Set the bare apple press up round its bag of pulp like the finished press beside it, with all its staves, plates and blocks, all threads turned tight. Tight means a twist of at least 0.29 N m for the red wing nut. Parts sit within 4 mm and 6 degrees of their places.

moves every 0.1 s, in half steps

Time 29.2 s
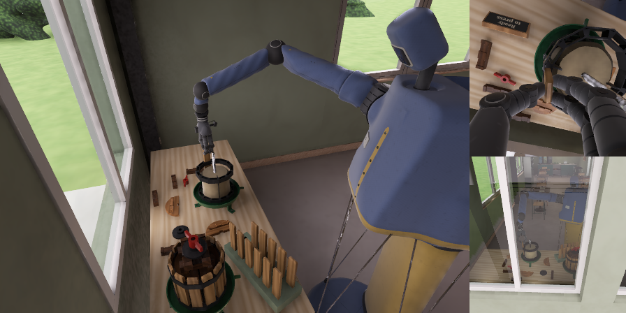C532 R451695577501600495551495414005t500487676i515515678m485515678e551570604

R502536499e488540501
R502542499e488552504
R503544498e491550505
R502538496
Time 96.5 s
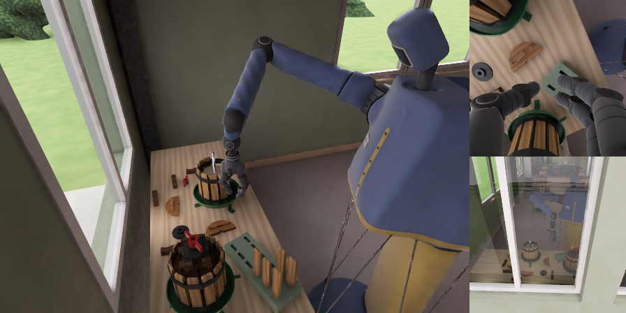C532 R492699486500600498595499469025t500476677i515523678m485523678e532561576

R534512403498464501500
R534514403498462501500
R534512406501462502500
R534514403501462502500e462506418
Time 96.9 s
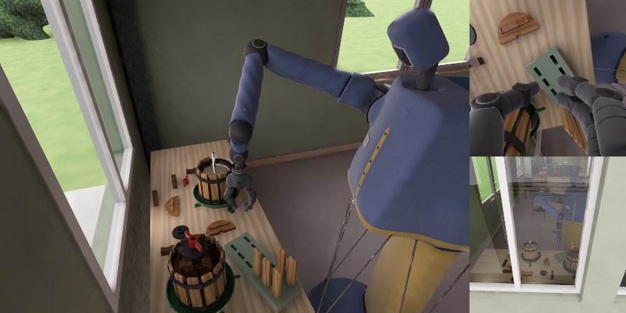C532 R499702466500600499600500496025t500476677i515523678m485523678e524562560

R534514403500462500500e465504416
R535514405500462500500
R534512406500464500500
R534514406500464500500
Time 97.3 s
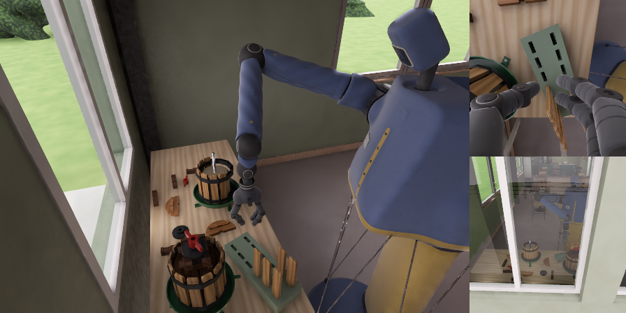C532 R506706447500600500597500523025t500476677i515523678m485523678e517563541

R532514404500462500500e476510407
R534516406500462500500e481506406
R531520413501462502500
R527528426498466501500
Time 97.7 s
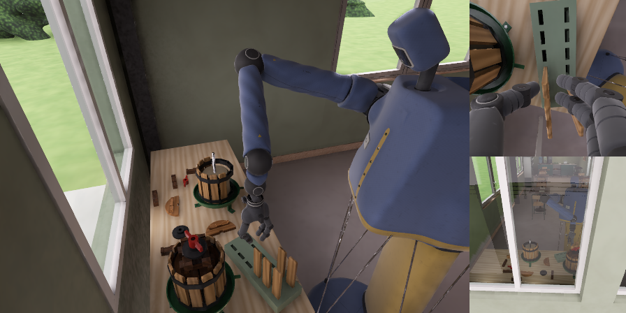C532 R512710428500600501587500549025t500476677i515523678m485523678e513564521

R517534454498474501500
R509532478500482500500
R502518493
hold
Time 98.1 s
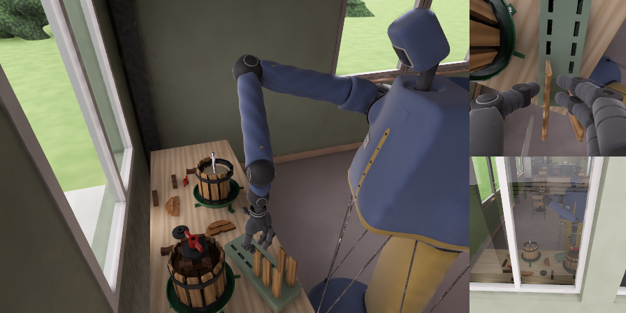C532 R514716424500600501582499558025t500476677i515523678m485523678e511568513

R503498500498500501500
hold
hold
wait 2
R500500500
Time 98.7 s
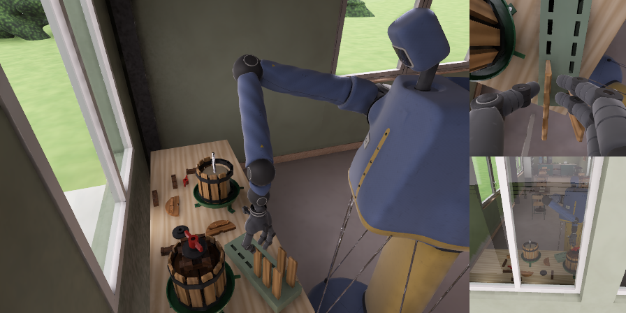C532 R514716424500600500581500558025t500476677i515523678m485523678e511568514

hold
hold
R502500499t500501500i500499500
R502510499t500505500i500495500m500495500
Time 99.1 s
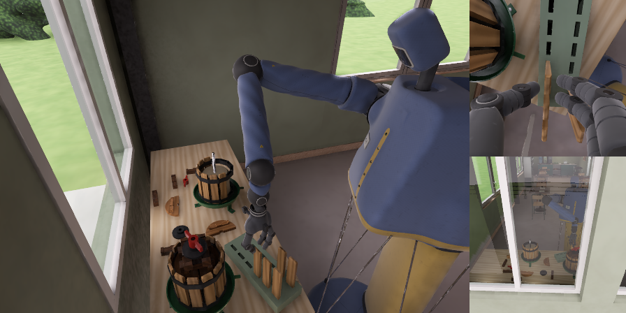C532 R514716424500600500581500558024t500477677i515523678m485523678e511568514

R502522496
R502528496t500505500i500495500
R502528499t500505500i500495500m500495500
R502516499t500505500i500495500m500495500
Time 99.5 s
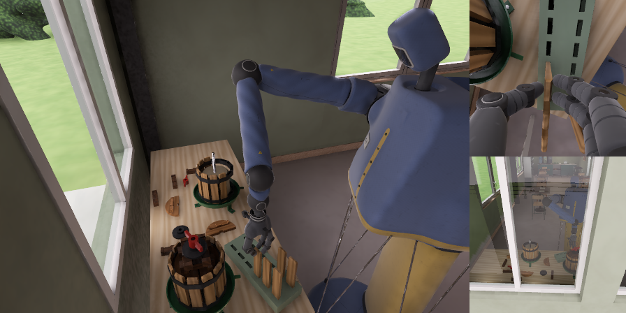C532 R514722424500600500582500558011t500483677i515516678m485517678e510573513

Rt500505500i500495500m500495500
Rt500501500i500499500m500499500
Rt500511495i500492497m500493497
Rt500521489i500484492m500485493
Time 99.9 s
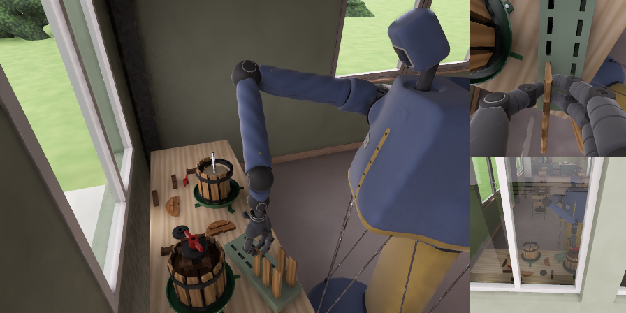C532 R514722424500600500581500558007t500485677i515515678m485515678e510573513

Rt500528484i500478489m500479490
Rt500527486
R502494499m500479491
R502476499
R502450499e509464508
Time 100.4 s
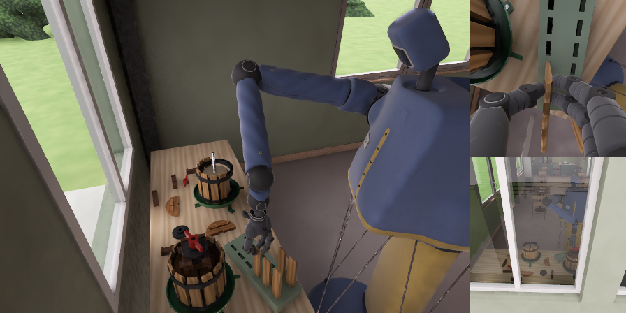C532 R514721424500600500582500558006t500486676i515514678m485515677e510572513

R500418500500504500500e517440515
R498398507500510500500e522430529
R493398530500518500500e525438556
R488412560502526499500e528446579
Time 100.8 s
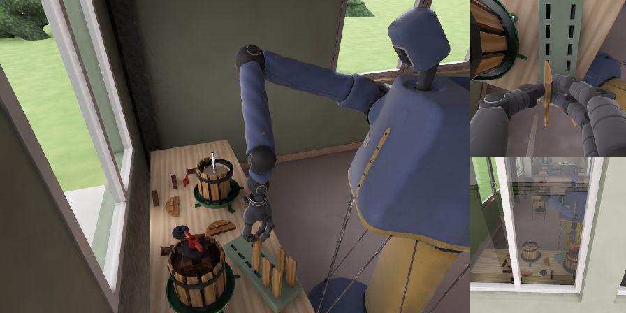C532 R513702427499600500585501552006t500486676i515514678m485515677e514559520

R480430586500528497500e531458600
R477446598500528497500e533468606
R477456601500526497500e534476607
R477456598502526499500e538478602
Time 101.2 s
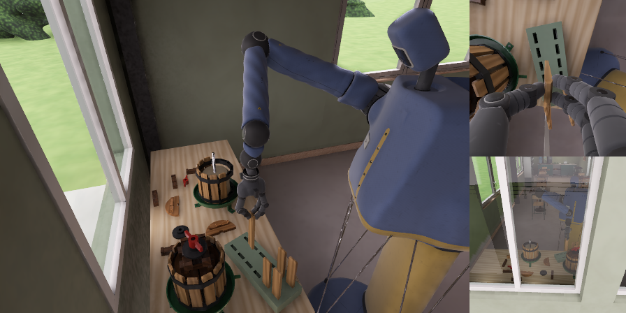C532 R508690447501600499594500534006t500486676i515514678m485515677e521551541

R476456599502526499500e542478601
R477456601502526499500e547480597
R475456602502526499500e550482595
R477456601502524499500e551484589
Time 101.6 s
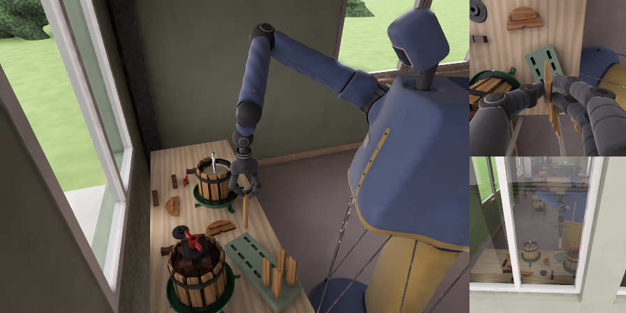C532 R503681468501600499599499516006t500486676i515514678m485515677e531546562

R476456599502524499500e553484583
R476456599502526499500e555484579
R477456601502526499500e557488577
R477454601502526499500e556492573
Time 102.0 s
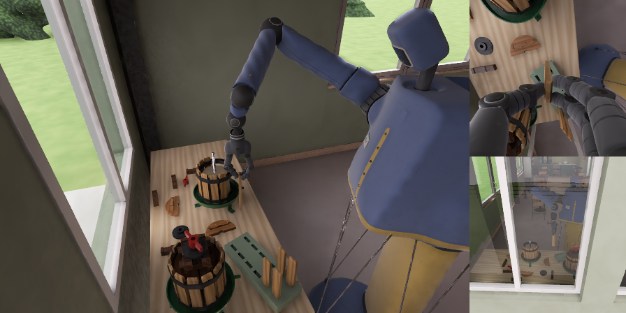C532 R497673490502600498600498498006t500486676i515514678m485515677e543543579

R477454601502526499500e556492566
R476456599502526499500e555492559
R476456599502524499500e553492553
R476456599502524499500e549496548
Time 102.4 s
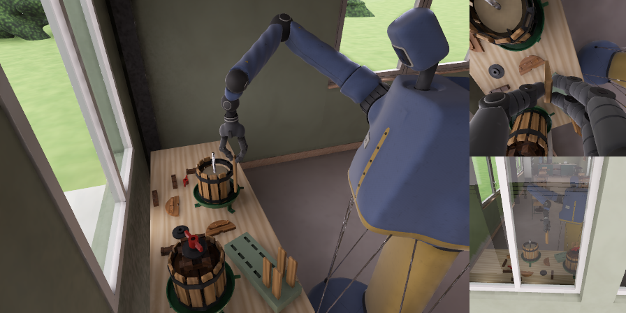C532 R492664512503600498598497479005t500486676i515514678m485515677e556541592

R476456599502526499500e549496543
R477456601502526499500e545496539
R477458601503526498500e540498535
R478468595503528498500e532502528
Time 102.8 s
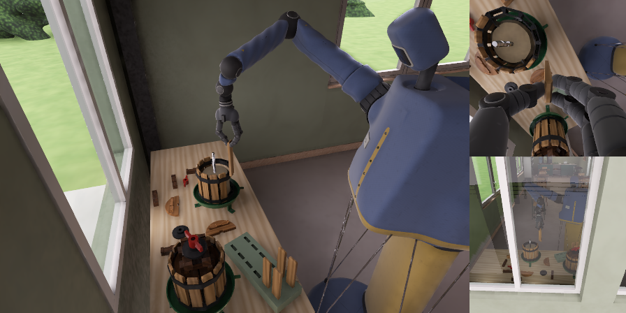C532 R486655533504600497592496462005t500486676i515514678m485515677e566539602

R484494571503524500500
R490516540503516500500
R497516515503508500500
R500506500
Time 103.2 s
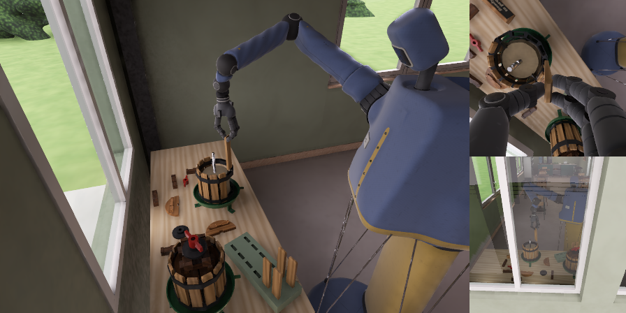C532 R484656545504600497587495450005t500486676i515514678m485515677e568542605

hold
hold
hold
hold
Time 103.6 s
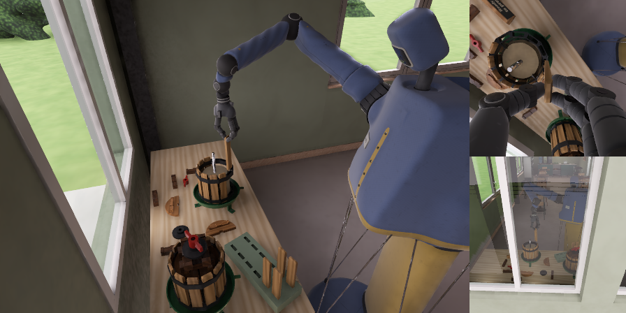C532 R484657544504600498587496450005t500486676i515514678m485515677e569542605

R497512500
R494526499
R497536500
R500536497
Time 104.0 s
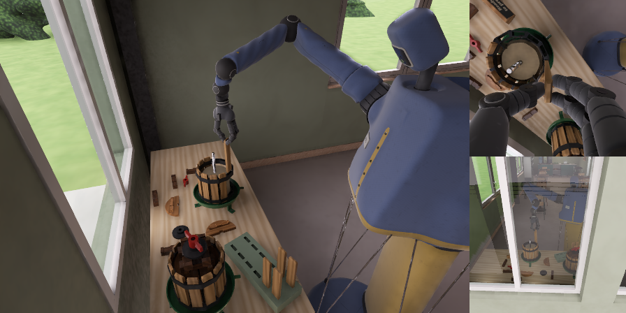C532 R483661545504600498587496450005t500486676i515514678m485515677e567544605

R503524498
hold
hold
hold
